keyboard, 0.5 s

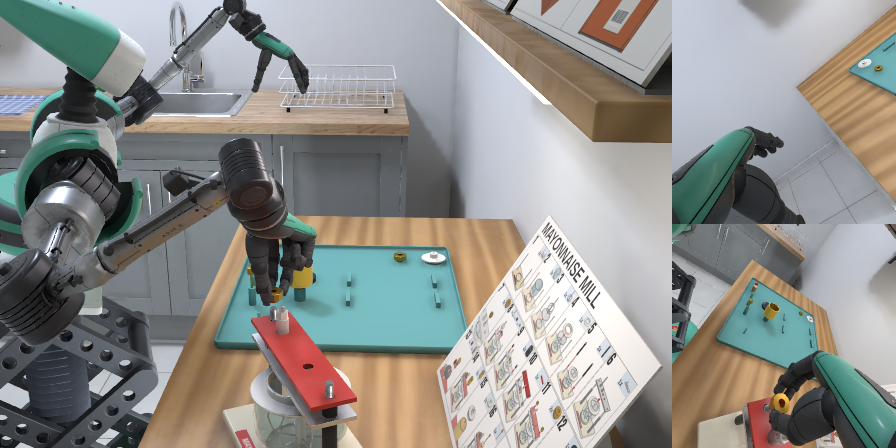R -85 443 945, -1 100 1, 31 -1 95, 18, tips 15 30 124, 24 62 125, 6 64 126, -10 43 56, -22 42 51. L -138 346 1896, -1 100 1, -100 -1 5, 96, tips 15 12 123, 21 -106 124, 4 -106 125, -13 -107 122, -28 -104 102. Base. Camera 640, 0 35 94, 100 0 0

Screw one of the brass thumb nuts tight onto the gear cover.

R> f10 w2 x14
